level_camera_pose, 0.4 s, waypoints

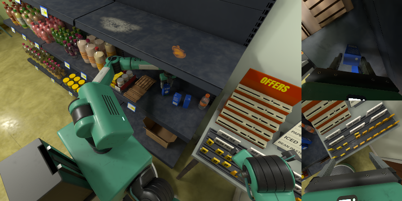R 340 544 108, 35 91 23, 54 0 -84, 110. L 132 819 741, 0 100 0, 96 0 28, 61. Base. Camera 916, 1 81 59, 100 -2 0
R585636277535591523554500416110 L533705435500600500596500528061 B500500500

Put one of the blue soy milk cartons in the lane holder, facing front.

L533706435500600500596500528045
